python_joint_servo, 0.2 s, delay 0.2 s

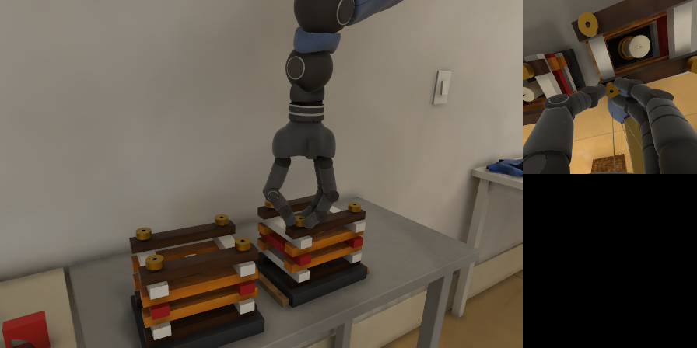R joints 119 34 -119 125 -67 12 -54, 618 -139 176, 0 0 -100, -62 -78 -1, 10, tips 0 -18 176, 15 16 178, -15 15 177. Torso joints 631. Base. Camera 261 379 456, 63 -72 -31, -75 -66 2
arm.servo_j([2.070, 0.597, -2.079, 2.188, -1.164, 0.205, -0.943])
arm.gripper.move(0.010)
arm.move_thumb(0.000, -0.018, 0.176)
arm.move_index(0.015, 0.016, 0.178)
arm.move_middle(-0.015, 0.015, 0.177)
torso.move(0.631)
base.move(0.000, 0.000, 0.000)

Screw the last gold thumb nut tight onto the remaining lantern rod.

arm.servo_j([2.059, 0.605, -2.065, 2.186, -1.180, 0.202, -0.177])
arm.gripper.move(0.000)
arm.move_thumb(0.000, 0.011, 0.161)
arm.move_index(0.015, -0.007, 0.167)
arm.move_middle(-0.015, -0.005, 0.168)
torso.move(0.632)
